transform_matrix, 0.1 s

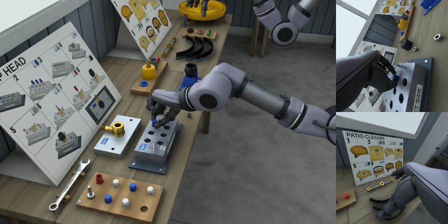R 554 -177 1076, 28 18 -94, 62 -78 3, 96, tips 15 -12 123, 26 105 124, 5 106 125, -16 106 122, -40 102 103. L 561 368 922, 48 19 -86, -72 65 -25, 5, tips 13 -34 124, 22 -62 125, 5 -45 63, -12 -42 56, -28 -39 51. Base. Camera 339 1052 1474, 21 -78 -59, -97 -26 0
right matrix: 0.730 0.624 0.277 0.554 0.599 -0.780 0.181 -0.177 0.329 0.034 -0.944 1.076; gripper: 0.096; thumb: 0.015 -0.012 0.123; index: 0.026 0.105 0.124; middle: 0.005 0.106 0.125; ring: -0.016 0.106 0.122; little: -0.040 0.102 0.103
left matrix: -0.509 -0.718 0.475 0.561 -0.737 0.649 0.191 0.368 -0.446 -0.253 -0.859 0.922; gripper: 0.005; thumb: 0.013 -0.034 0.124; index: 0.022 -0.062 0.125; middle: 0.005 -0.045 0.063; ring: -0.012 -0.042 0.056; little: -0.028 -0.039 0.051
base: 0.000 0.000 0.000

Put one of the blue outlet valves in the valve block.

left matrix: -0.508 -0.718 0.476 0.561 -0.737 0.649 0.191 0.368 -0.446 -0.253 -0.859 0.925; gripper: 0.018; thumb: 0.014 -0.022 0.124; index: 0.023 -0.071 0.125; middle: 0.005 -0.044 0.068; ring: -0.012 -0.041 0.061; little: -0.028 -0.038 0.055
